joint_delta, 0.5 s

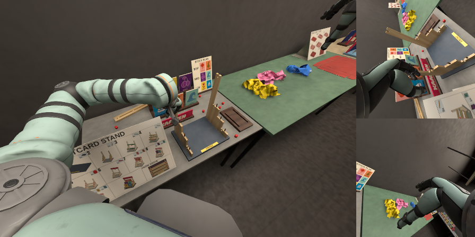R joints 139 74 -119 100 83 -50 82, 589 -245 566, 49 0 -87, 87 0 49, 81, tips 13 -10 103, 18 89 104, 3 90 105. L joints 68 57 -54 132 95 -123 94, 414 160 294, 3 36 -93, -92 37 11, 28, tips 13 -19 105, 20 -60 106, 5 -59 105. Torso joints 331. Base. Head 17 46. Camera 94 22 659, 62 20 -75, 30 -96 -1

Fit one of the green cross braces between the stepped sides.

R499499500500500501500500t500500500i500500500m500500500 L409722573550562565537499t500500500m500500500 B500500500 E499499
